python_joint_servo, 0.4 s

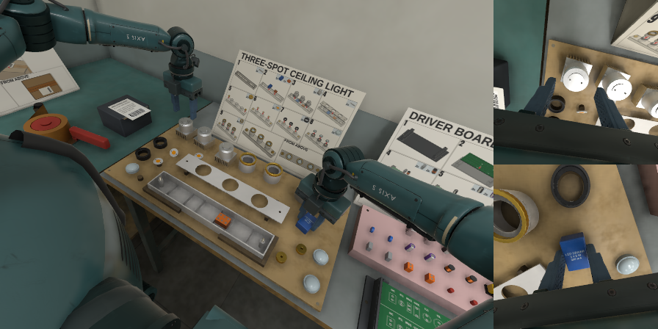R joints 98 45 -116 98 -87 69 -112, 473 -232 25, 0 0 -100, -31 -95 0, 33. L joints 100 35 -111 69 -77 79 -150, 575 258 95, 0 0 -100, -1 -100 0, 60. Torso joints 309. Base. Camera 87 -194 512, 66 28 -70, 49 -86 13
right.servo_j([1.714, 0.786, -2.030, 1.704, -1.511, 1.207, -1.949])
right.gripper.move(0.033)
left.servo_j([1.747, 0.618, -1.933, 1.204, -1.340, 1.380, -2.610])
left.gripper.move(0.060)
torso.move(0.309)
base.move(0.000, 0.000, 0.000)

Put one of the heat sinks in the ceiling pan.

right.servo_j([1.778, 0.750, -1.997, 1.788, -1.478, 1.264, -1.883])
right.gripper.move(0.000)
left.servo_j([1.688, 0.611, -1.942, 1.193, -1.366, 1.322, -2.609])
